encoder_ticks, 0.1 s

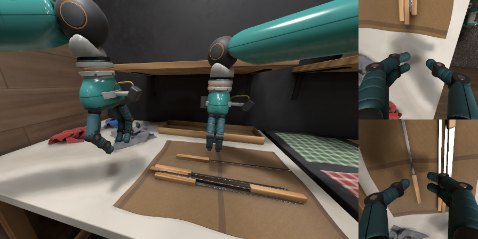R joints 93 26 -73 68 86 -87 -115, 534 -7 82, 0 0 -100, -100 9 0, 31, tips 0 -24 145, 12 24 146, -12 24 146. L joints 67 68 -49 120 81 -93 64, 420 232 113, 10 0 -100, -100 0 -10, 29, tips 0 23 146, 12 -22 147, -12 -22 147. Torso joints 471. Base. Head 13 17. Camera 199 21 248, 93 22 -29, 23 -97 0
3111,2348,1216,2821,3025,1059,743,31,0,-24,145,12,24,146,-12,24,146,2805,2826,1489,3416,2965,987,2771,29,0,23,146,12,-22,147,-12,-22,147,471,0,0,2048,2198,2239

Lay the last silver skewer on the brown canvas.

3109,2283,1207,2731,3009,1082,670,35,0,-27,145,12,25,146,-12,25,146,2805,2827,1489,3416,2966,987,2771,29,0,23,146,12,-23,147,-12,-23,147,471,0,0,2048,2198,2239
